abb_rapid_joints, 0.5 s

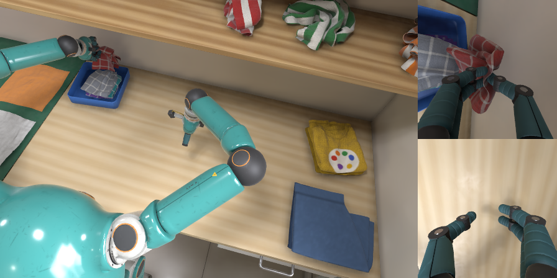R joints 143 81 -118 106 117 -66 40, 507 -242 915, 3 14 -99, 100 5 4, 39, tips 0 -29 146, 12 28 147, -12 27 146. L joints 128 58 -106 70 74 -44 -121, 799 250 956, 73 7 -68, 68 6 73, 0, tips 0 6 142, 12 -7 144, -12 -7 144. Torso joints 380. Base. Camera -62 -414 1842, 53 8 -84, 24 -97 6
T_ROB_R: MoveAbsJ [143.4,80.6,-117.6,106.1,117.0,-66.3,39.6], vmax, fine, tool0;
T_ROB_R: g_MoveTo 39.3;
T_ROB_R: Set_thumb [0.0,-28.8,145.5];
T_ROB_R: Set_index [11.5,27.8,147.0];
T_ROB_R: Set_middle [-11.5,27.4,146.3];
T_ROB_L: MoveAbsJ [127.8,58.1,-106.3,69.7,74.5,-44.5,-120.9], vmax, fine, tool0;
T_ROB_L: g_MoveTo 0.0;
T_ROB_L: Set_thumb [0.0,5.8,142.0];
T_ROB_L: Set_index [11.5,-7.3,144.1];
T_ROB_L: Set_middle [-11.5,-7.0,144.4];
Set_torso [379.8];
Set_base [0.0,0.0,0.0];

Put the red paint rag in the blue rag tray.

T_ROB_R: g_MoveTo 39.2;
T_ROB_R: Set_thumb [0.0,-28.9,145.5];
T_ROB_R: Set_index [11.5,27.6,147.0];
T_ROB_R: Set_middle [-11.5,27.5,146.3];
T_ROB_L: MoveAbsJ [125.2,56.4,-106.3,67.1,72.4,-41.9,-119.7], vmax, fine, tool0;
T_ROB_L: Set_thumb [0.0,-13.9,129.3];
T_ROB_L: Set_index [11.5,10.0,135.2];
T_ROB_L: Set_middle [-11.5,10.9,135.4];
